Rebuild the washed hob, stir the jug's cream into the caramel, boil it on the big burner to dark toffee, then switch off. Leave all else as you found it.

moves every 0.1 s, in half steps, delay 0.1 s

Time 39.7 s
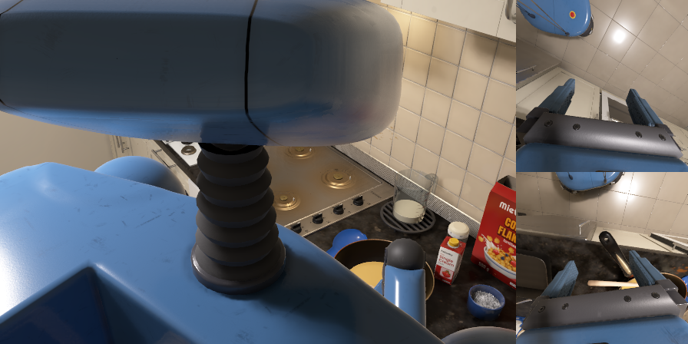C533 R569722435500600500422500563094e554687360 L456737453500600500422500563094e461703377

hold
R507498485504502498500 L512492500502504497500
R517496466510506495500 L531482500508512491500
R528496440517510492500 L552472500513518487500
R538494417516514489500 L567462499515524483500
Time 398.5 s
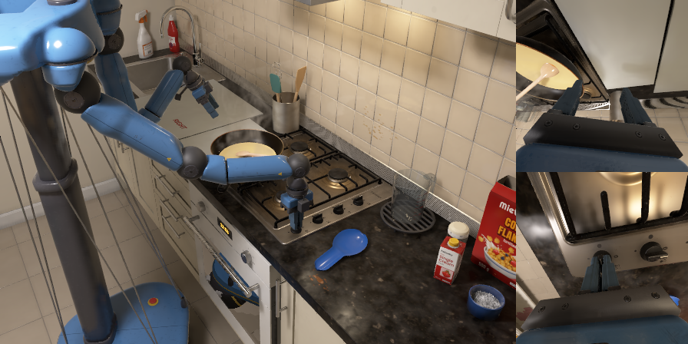C533 R527756572500600500585500553009e449687563 L455721713550587502496500600070e378717667

hold
hold
hold
hold
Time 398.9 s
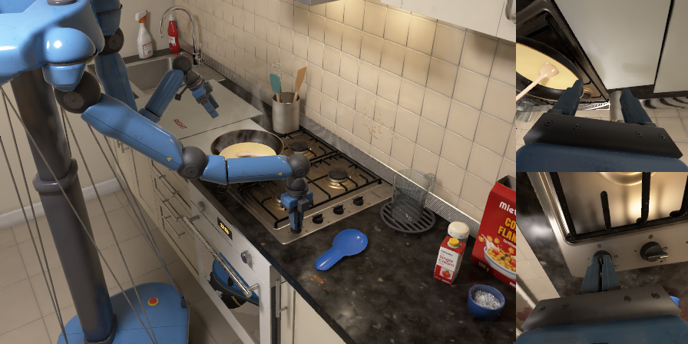C533 R527756572500600500585500553009e449687563 L455721713550587502496500600070e378717667

hold
hold
hold
hold
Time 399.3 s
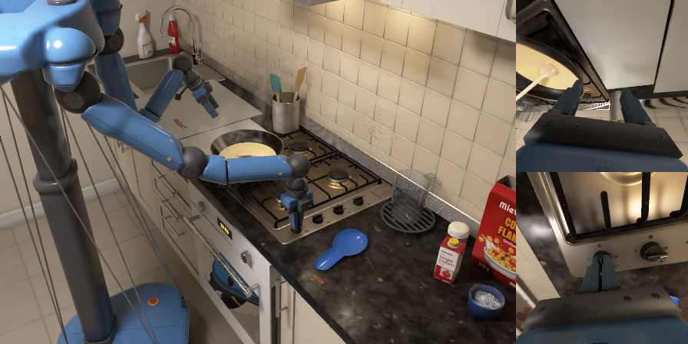C533 R527756572500600500585500553009e449687563 L455721713550587502496500600070e378717667

hold
hold
hold
hold
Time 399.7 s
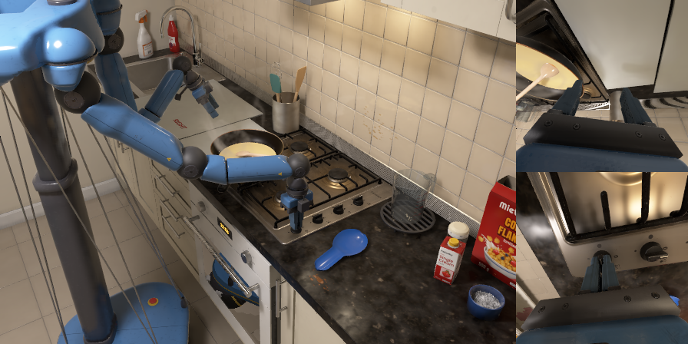C533 R527756572500600500585500553009e449687563 L455721713550587502496500600070e378717667

hold
hold
hold
hold
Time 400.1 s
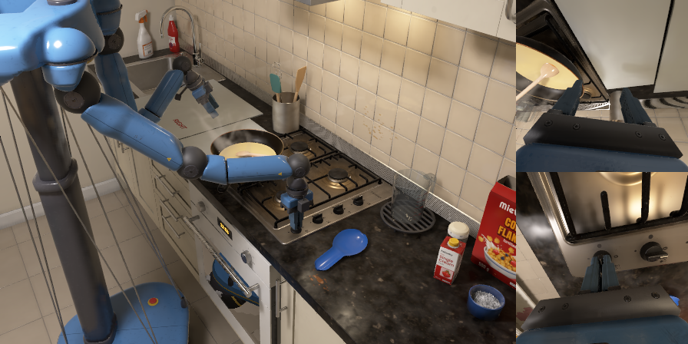C533 R527756572500600500585500553009e449687563 L455721713550587502496500600070e378717667

hold
hold
hold
hold
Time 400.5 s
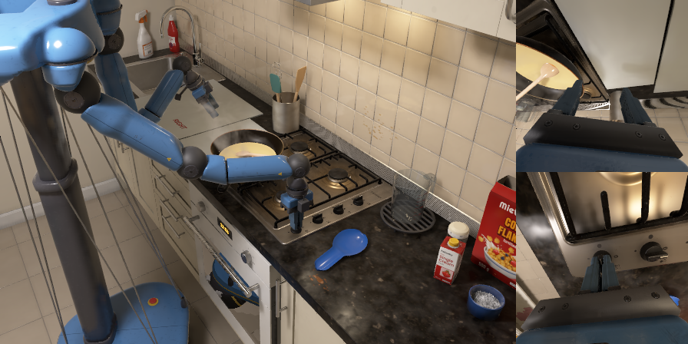C533 R527756572500600500585500553009e449687563 L455721713550587502496500600070e378717667

hold
hold
hold
hold
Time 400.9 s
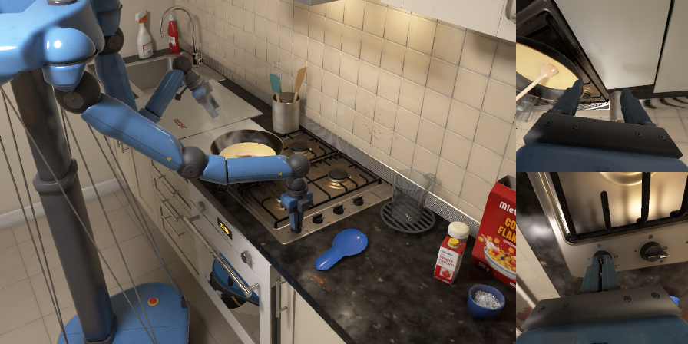C533 R527756572500600500585500553009e449687563 L455721713550587502496500600070e378717667

hold
hold
hold
hold
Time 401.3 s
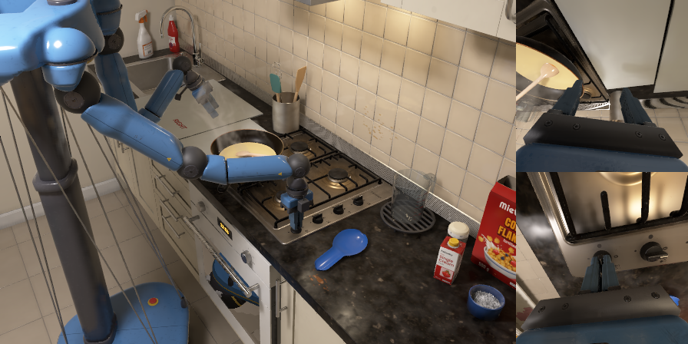C533 R527756572500600500585500553009e449687563 L455721713550587502496500600070e378717667

hold
hold
hold
hold
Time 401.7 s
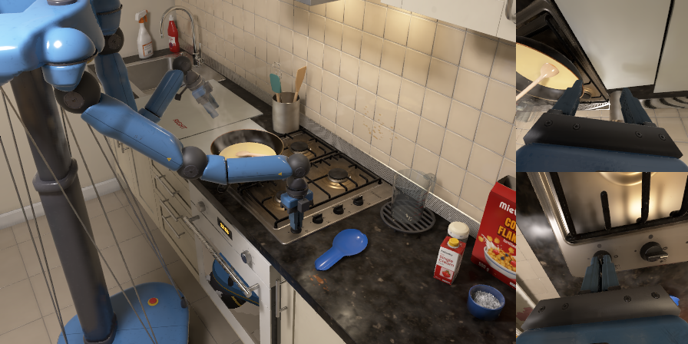C533 R527756572500600500585500553009e449687563 L455721713550587502496500600070e378717667

hold
hold
hold
hold
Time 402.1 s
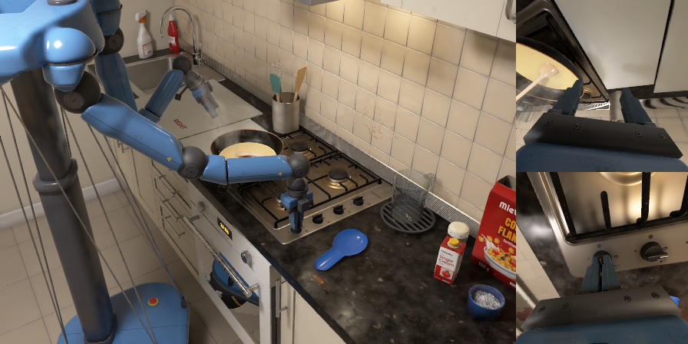C533 R527756572500600500585500553009e449687563 L455721713550587502496500600070e378717667

hold
hold
hold
hold
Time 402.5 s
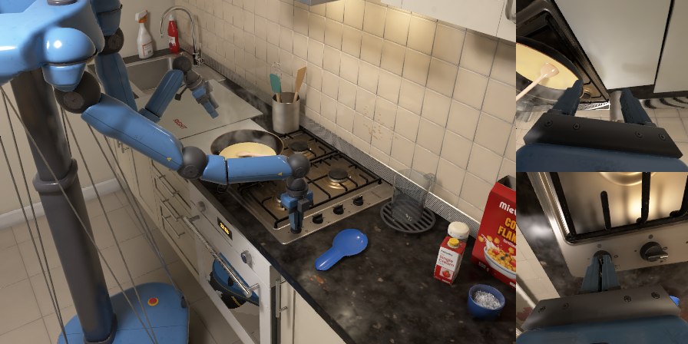C533 R527756572500600500585500553009e449687563 L455721713550587502496500600070e378717667

hold
hold
hold
hold
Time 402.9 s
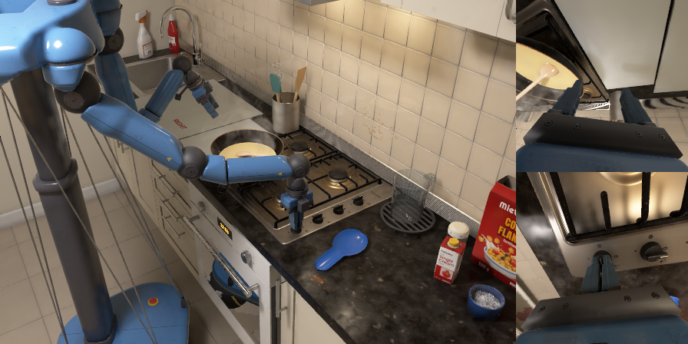C533 R527756572500600500585500553009e449687563 L455721713550587502496500600070e378717667

hold
hold
hold
hold
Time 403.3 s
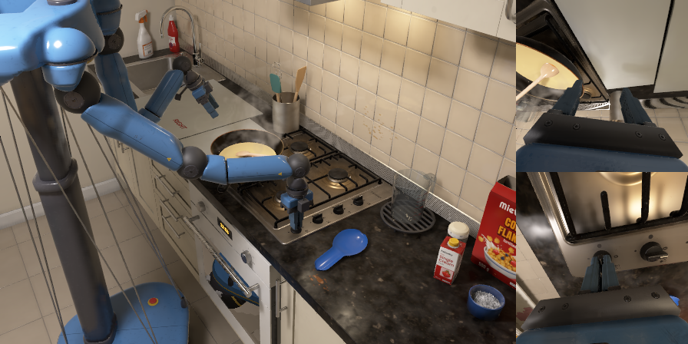C533 R527756572500600500585500553009e449687563 L455721713550587502496500600070e378717667

hold
hold
hold
hold
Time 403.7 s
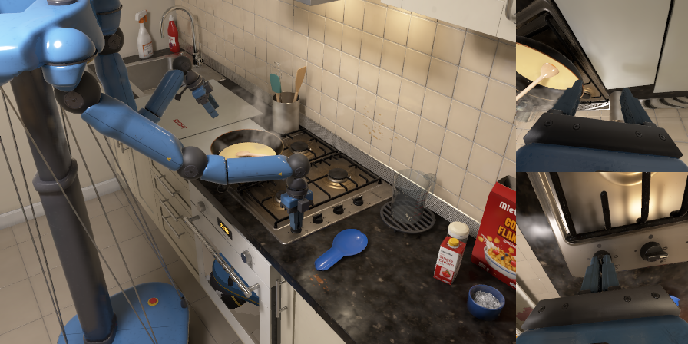C533 R527756572500600500585500553009e449687563 L455721713550587502496500600070e378717667

hold
hold
hold
hold
